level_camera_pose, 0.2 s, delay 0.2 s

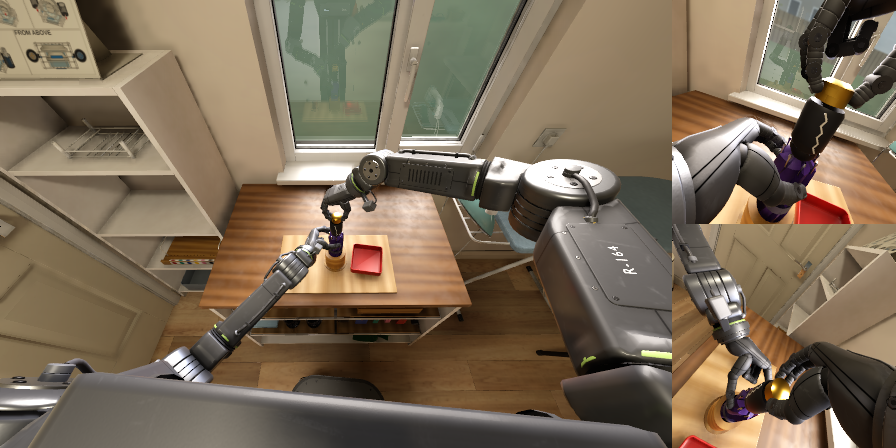R 1 494 411, 2 100 0, -98 2 22, 22, tips 14 21 104, 20 56 105, 5 56 105, -8 35 48, -18 34 44. L -7 600 410, 79 50 35, 40 0 -92, 40, tips 14 -10 105, 20 -63 106, 6 -63 105, -8 -36 47, -18 -35 43. Base. Head 5 52. Camera 762, 0 79 61, 100 0 0
R500623353502600500402502522022t500500500i500500500m500500500r500500500l500500500 L498650352579550535540500408040t500500500i500500500m500500500r500500500l500500500 B500500500 E500500

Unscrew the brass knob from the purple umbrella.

R500623352500600500415500448008t498514496i499493498m500494498l500500499 L498650352579550535540500408026t502471493i499515497m500512497r500501501
